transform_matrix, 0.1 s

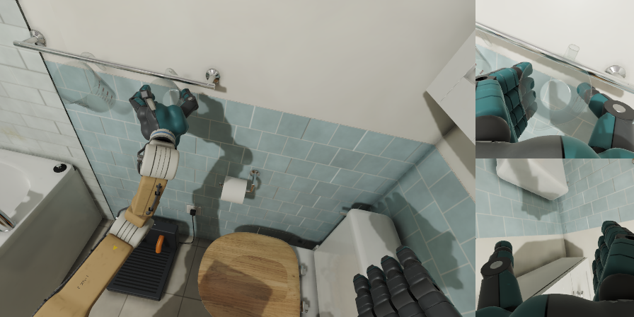R 752 -163 712, 86 20 -47, -13 98 16, 156, tips 0 -96 181, 43 93 184, 14 93 184, -14 93 184, -43 93 184. L 689 584 662, 48 88 -2, 83 -45 33, 79, tips 0 56 180, 43 -49 184, 14 -49 184, -14 -49 184, -43 -49 184. Camera 444 -1 1067, 50 49 -71, 79 -59 15
right matrix: -0.494 -0.132 0.859 0.752 0.079 0.978 0.196 -0.163 -0.866 0.164 -0.472 0.712; gripper: 0.156; thumb: 0.000 -0.096 0.181; index: 0.043 0.093 0.184; middle: 0.014 0.093 0.184; ring: -0.014 0.093 0.184; little: -0.043 0.093 0.184
left matrix: -0.276 0.834 0.478 0.689 0.177 -0.445 0.878 0.584 0.945 0.327 -0.025 0.662; gripper: 0.079; thumb: 0.000 0.056 0.180; index: 0.043 -0.049 0.184; middle: 0.014 -0.049 0.184; ring: -0.014 -0.049 0.184; little: -0.043 -0.049 0.184

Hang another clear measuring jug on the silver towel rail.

right matrix: -0.493 -0.132 0.860 0.752 0.079 0.978 0.195 -0.163 -0.866 0.164 -0.472 0.712
left matrix: -0.276 0.833 0.479 0.697 0.178 -0.446 0.877 0.591 0.945 0.327 -0.025 0.652; gripper: 0.064; thumb: 0.000 0.029 0.176; index: 0.043 -0.038 0.183; middle: 0.014 -0.037 0.182; ring: -0.014 -0.037 0.182; little: -0.043 -0.038 0.183
